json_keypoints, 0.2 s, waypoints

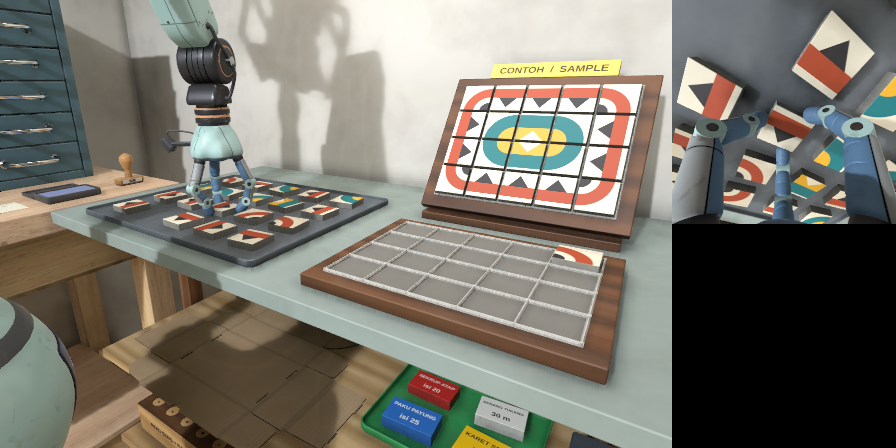R 435 125 18, 1 0 -100, 100 -3 1, 48, tips 0 -28 145, 30 16 146, -30 15 146. Base. Camera -68 -480 229, 78 54 -31, 56 -83 -1
{"arm": {"points": [434.3, 124.5, 138.2, 401.1, 125.6, 18.0, 469.0, 123.4, 18.4], "thumb": [0.0, -28.4, 145.3], "index": [30.1, 15.9, 145.8], "middle": [-29.6, 15.5, 146.0]}, "base": [0.0, 0.0, 0.000]}

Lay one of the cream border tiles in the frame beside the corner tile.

{"arm": {"points": [434.4, 123.4, 150.0, 408.7, 124.5, 29.8, 461.6, 122.4, 30.1], "thumb": [0.0, -11.6, 138.2], "index": [1.4, 2.0, 132.9], "middle": [-0.5, 1.1, 132.6]}, "base": [-0.1, 0.0, 0.000]}
